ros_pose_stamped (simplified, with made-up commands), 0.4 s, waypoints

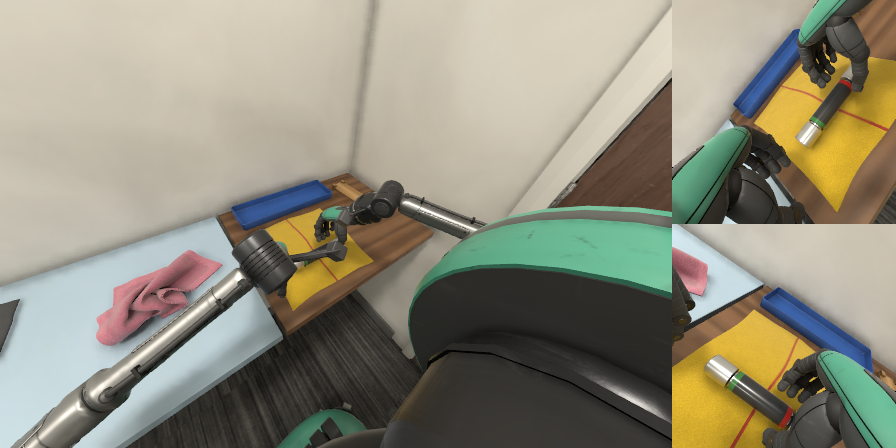R 420 -337 862, 1 17 -99, 100 6 2, 44, tips 15 16 125, 20 75 126, 4 75 125, -12 75 121, -28 77 110. L 385 -174 879, -1 1 -100, -91 41 1, 42, tips 15 -18 124, 21 -75 125, 4 -75 125, -12 -76 122, -28 -78 109. Base. Head -41 37. Camera 120 -57 1303, 52 -53 -67, -65 -75 8
right_pose: {position: {x: 0.4197, y: -0.3369, z: 0.8619}, orientation: {x: -0.684, y: -0.724, z: -0.066, w: 0.054}}
right_gripper: {position: 0.0437}
right_thumb: {thumb_x: 0.0150, thumb_y: 0.0164, thumb_z: 0.1246}
right_index: {index_x: 0.0203, index_y: 0.0752, index_z: 0.1259}
right_middle: {middle_x: 0.0042, middle_y: 0.0750, middle_z: 0.1255}
right_ring: {ring_x: -0.0124, ring_y: 0.0752, ring_z: 0.1214}
right_little: {little_x: -0.0281, little_y: 0.0770, little_z: 0.1097}
left_pose: {position: {x: 0.3845, y: -0.1739, z: 0.8786}, orientation: {x: -0.541, y: 0.841, z: 0.009, w: 0.000}}
left_gripper: {position: 0.0421}
left_thumb: {thumb_x: 0.0154, thumb_y: -0.0181, thumb_z: 0.1241}
left_index: {index_x: 0.0209, index_y: -0.0750, index_z: 0.1252}
left_middle: {middle_x: 0.0041, middle_y: -0.0754, middle_z: 0.1251}
left_ring: {ring_x: -0.0124, ring_y: -0.0761, ring_z: 0.1217}
left_little: {little_x: -0.0275, little_y: -0.0781, little_z: 0.1093}
base: {forward: 0.0000, left: 0.0000, turn_left: 0.000}
head: {pan: -0.719, tilt: 0.642}

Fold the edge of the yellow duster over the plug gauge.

right_pose: {position: {x: 0.3725, y: -0.3980, z: 0.8451}, orientation: {x: -0.648, y: -0.761, z: -0.011, w: 0.006}}
right_gripper: {position: 0.0427}
right_thumb: {thumb_x: 0.0149, thumb_y: 0.0178, thumb_z: 0.1247}
right_index: {index_x: 0.0213, index_y: 0.0752, index_z: 0.1259}
right_middle: {middle_x: 0.0042, middle_y: 0.0756, middle_z: 0.1254}
right_ring: {ring_x: -0.0124, ring_y: 0.0760, ring_z: 0.1212}
right_little: {little_x: -0.0282, little_y: 0.0776, little_z: 0.1096}
left_pose: {position: {x: 0.3781, y: -0.2153, z: 0.8383}, orientation: {x: -0.575, y: 0.818, z: 0.002, w: 0.003}}
left_gripper: {position: 0.0423}
left_thumb: {thumb_x: 0.0155, thumb_y: -0.0180, thumb_z: 0.1241}
left_index: {index_x: 0.0209, index_y: -0.0765, index_z: 0.1255}
left_middle: {middle_x: 0.0041, middle_y: -0.0761, middle_z: 0.1249}
left_little: {little_x: -0.0275, little_y: -0.0783, little_z: 0.1093}
base: {forward: -0.0004, left: -0.0002, turn_left: 0.000}
